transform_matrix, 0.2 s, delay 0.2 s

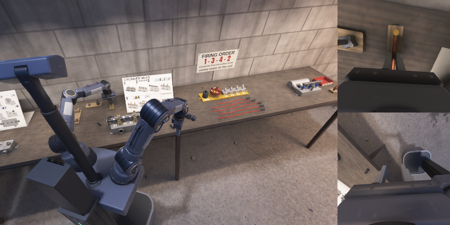R 381 -387 185, 0 0 -100, -100 -1 0, 40. L 683 325 32, 17 11 -98, 54 -84 0, 11. Base. Camera -348 -550 1037, 70 22 -68, 28 -96 -2
right matrix: 0.009 -1.000 -0.002 0.381 -1.000 -0.009 0.001 -0.387 -0.001 0.002 -1.000 0.185; gripper: 0.040
left matrix: 0.822 0.542 0.173 0.683 0.530 -0.840 0.112 0.325 0.206 0.000 -0.978 0.032; gripper: 0.011
base: 0.000 0.000 0.000

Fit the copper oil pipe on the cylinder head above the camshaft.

right matrix: 0.009 -1.000 -0.002 0.382 -1.000 -0.009 0.003 -0.387 -0.003 0.002 -1.000 0.185
left matrix: 0.822 0.542 0.174 0.683 0.530 -0.841 0.110 0.326 0.206 0.002 -0.978 0.050; gripper: 0.000
